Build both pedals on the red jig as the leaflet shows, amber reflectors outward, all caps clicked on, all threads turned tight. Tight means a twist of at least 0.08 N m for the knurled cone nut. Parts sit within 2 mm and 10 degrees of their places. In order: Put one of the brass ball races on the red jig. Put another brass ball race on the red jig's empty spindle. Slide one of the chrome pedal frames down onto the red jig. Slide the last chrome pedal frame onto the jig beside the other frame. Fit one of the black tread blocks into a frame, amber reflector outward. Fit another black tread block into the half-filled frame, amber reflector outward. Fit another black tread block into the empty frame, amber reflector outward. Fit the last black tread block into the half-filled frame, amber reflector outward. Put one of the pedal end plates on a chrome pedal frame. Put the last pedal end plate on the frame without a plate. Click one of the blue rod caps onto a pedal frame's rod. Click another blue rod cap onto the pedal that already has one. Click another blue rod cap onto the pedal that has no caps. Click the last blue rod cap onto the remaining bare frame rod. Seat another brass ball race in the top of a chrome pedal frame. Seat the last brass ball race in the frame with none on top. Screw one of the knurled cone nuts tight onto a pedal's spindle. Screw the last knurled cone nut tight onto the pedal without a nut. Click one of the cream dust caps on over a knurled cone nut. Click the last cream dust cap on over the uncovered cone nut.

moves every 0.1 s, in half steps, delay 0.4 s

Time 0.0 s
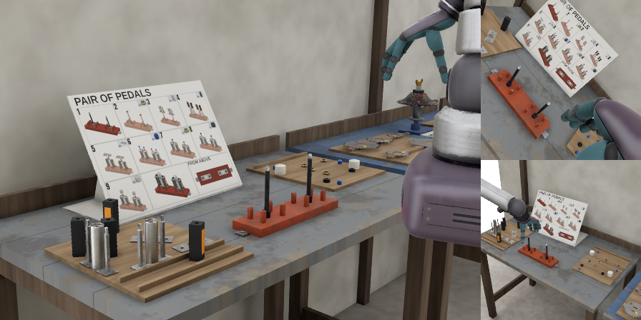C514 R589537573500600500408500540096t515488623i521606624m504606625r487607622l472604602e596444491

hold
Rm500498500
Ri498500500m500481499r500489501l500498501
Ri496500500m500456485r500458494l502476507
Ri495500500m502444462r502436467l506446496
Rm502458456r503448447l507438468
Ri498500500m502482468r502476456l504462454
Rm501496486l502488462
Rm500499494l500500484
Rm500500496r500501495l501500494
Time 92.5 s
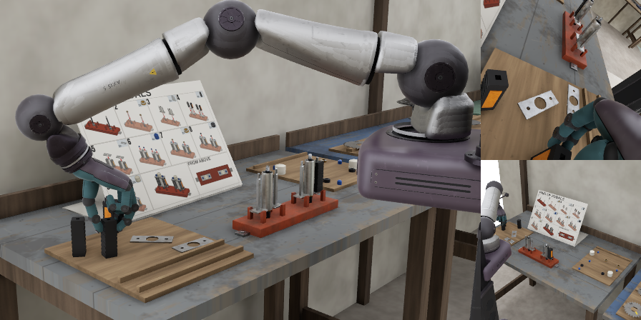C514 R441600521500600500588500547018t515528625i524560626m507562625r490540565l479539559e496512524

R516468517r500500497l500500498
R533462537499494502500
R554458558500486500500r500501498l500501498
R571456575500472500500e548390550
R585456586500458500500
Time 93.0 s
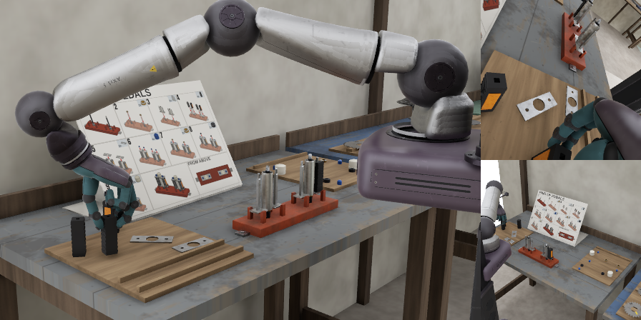C514 R441598522500600500588500547017t515529625i524560626m507562625r490540561l479540555e497511524

R592456590500444500500m499494498r499501499l500501499
R597458589501434498500
R599460588501428498500
R600462586501426498500r500501499
R602462586500426500500
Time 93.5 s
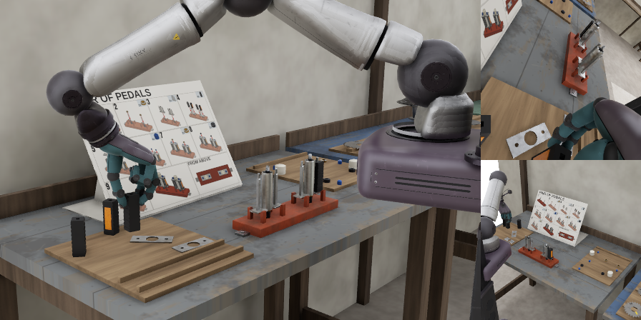C514 R452590533499600500581501559017t515529625i524560626m507562625r490541558l479541552e504492533

R604462585501426498500
R605462581501426498500
R608464580501426498500
R609464576500426500500
R611466575500426500500
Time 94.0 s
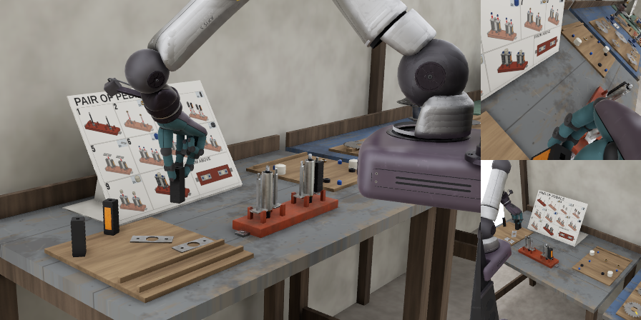C514 R471581552499600500542501591017t515529625i524561626m506562625r490542556l478541551e524468542

R612466573502426501500
R613468569502428501500
R605472560500432500500
R597476554500440500500
R585480544500448500500
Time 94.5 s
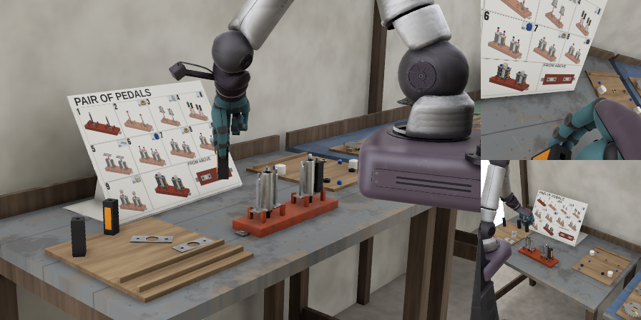C514 R491575568500600500494500600017t515529625i524561626m506562625r490542556l478541551e551451542

R568486533500464500500
R551492524501476498500
R540494518501484498500
R534496518501486498500
R534496518500486500500
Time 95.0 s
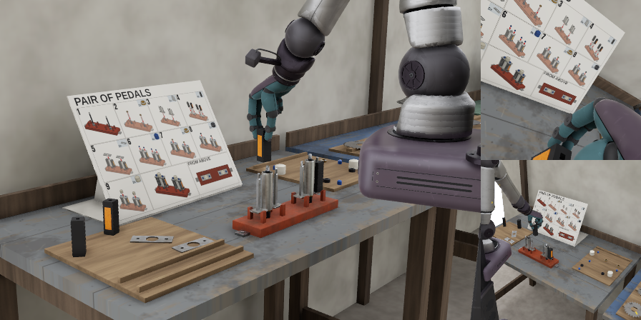C514 R514568582499600501444499583017t515529625i524561626m506562625r490542556l478541551e573444533

R536496519500486500500
R540494520500488500500
R549496525500490500500
R553498526500490500500
R547506524
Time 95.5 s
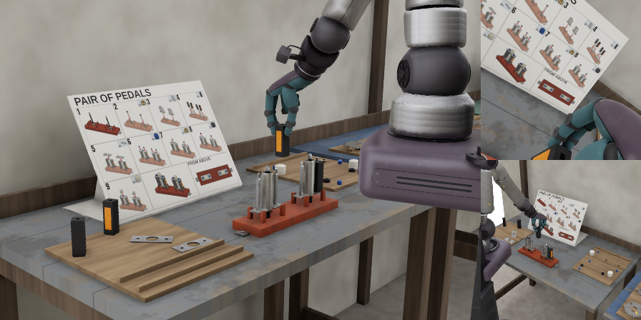C514 R523567587501600501433500574017t515529625i524561626m506562625r490542556l478541551e581443534

R537510517499496502500
R522514511
R512514503
R504510501
hold
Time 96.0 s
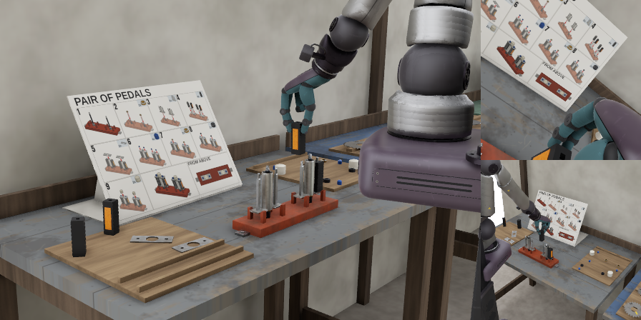C514 R531567591501600500427500569017t515529625i524561626m506562625r490542556l478541551e593445538

hold
hold
hold
hold
hold
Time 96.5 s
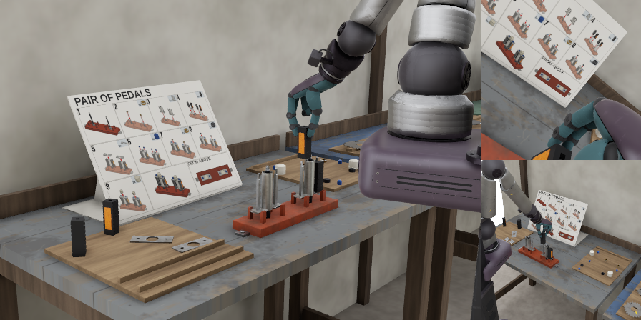C514 R535569593500600500427500568017t515529625i524561626m506562625r490542556l478541551e598447543

R499500498
hold
hold
R500500500
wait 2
R499500502499506502500
R499502504499514504500
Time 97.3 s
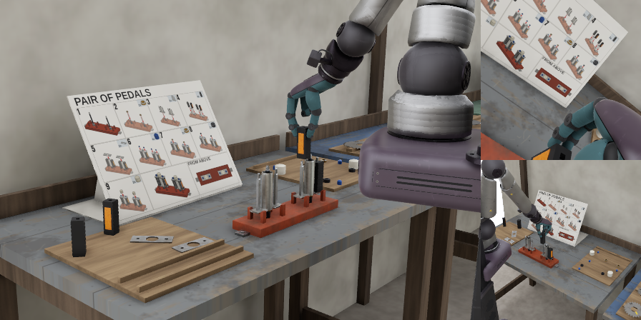C514 R535569593500600500427500568017t515529625i524561626m506562625r490542556l478541551e597447543

R499506504499516504500
R499508502499512502500
R500508500499506502500
R502508501
R502508499e497504510
R501508498e493504508
